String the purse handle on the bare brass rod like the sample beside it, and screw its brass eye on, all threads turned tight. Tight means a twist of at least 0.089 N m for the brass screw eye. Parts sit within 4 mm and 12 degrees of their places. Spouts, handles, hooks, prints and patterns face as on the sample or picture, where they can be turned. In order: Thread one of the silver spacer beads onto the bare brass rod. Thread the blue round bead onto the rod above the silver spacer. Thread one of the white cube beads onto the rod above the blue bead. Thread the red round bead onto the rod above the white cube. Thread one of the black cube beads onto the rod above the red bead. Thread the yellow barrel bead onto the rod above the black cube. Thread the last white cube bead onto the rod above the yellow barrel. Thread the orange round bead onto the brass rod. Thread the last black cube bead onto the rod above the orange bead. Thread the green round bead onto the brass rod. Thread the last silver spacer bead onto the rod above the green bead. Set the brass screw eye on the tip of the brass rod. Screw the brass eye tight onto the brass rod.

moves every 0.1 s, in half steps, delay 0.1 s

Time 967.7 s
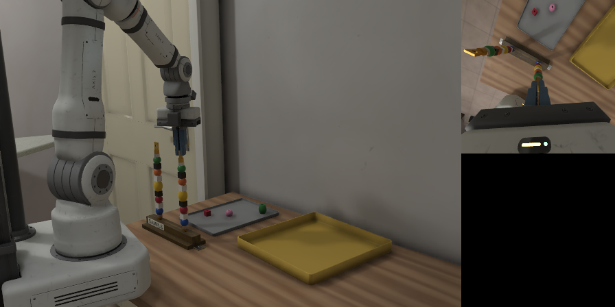C515 R463590602500600500596500473003e425480534

R500500500500454500524
R500500500500408500500
R500500500500386500500
R500498500500384500500
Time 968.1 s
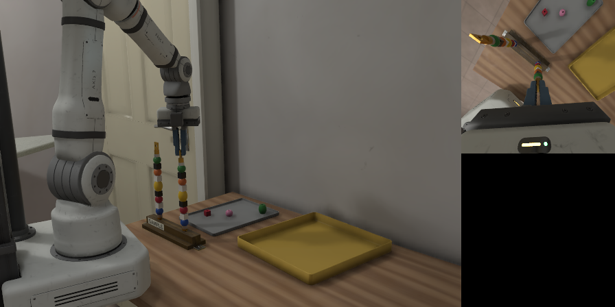C515 R463590602500600500599500514015e425480534

R498498499499382502500
R498500499499382502500
R500500500502384501500
R500500500502384501500
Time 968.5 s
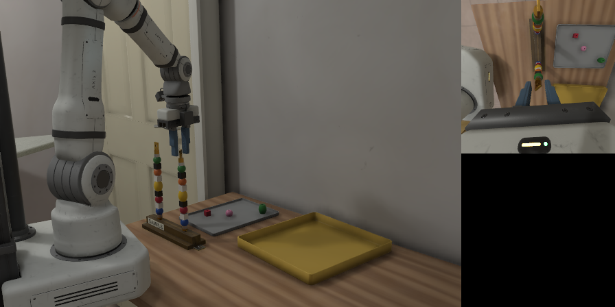C515 R463590602500600500557500582027e425480534

R501500498500384500500
R500500500500384500500
R500500500500384500500
R500500500500384500500
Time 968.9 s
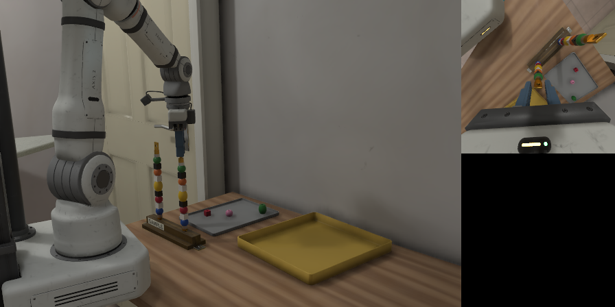C515 R463590602500600500489500599027e425480534

R500500500500382500500
R500500500500382500500
R500498500500384500500
R500498500500384500500
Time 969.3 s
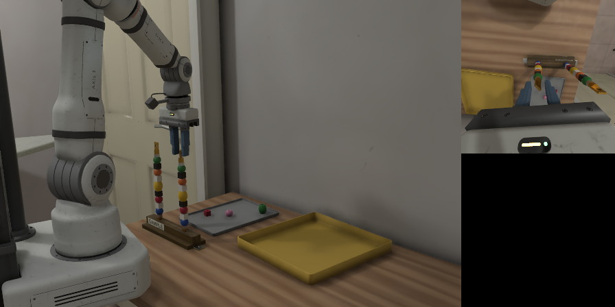C515 R463590602500600500413500550027e425480534

R500500500500384500500
R500500500500384500500
R500500500500384500500
R500500500500382500500
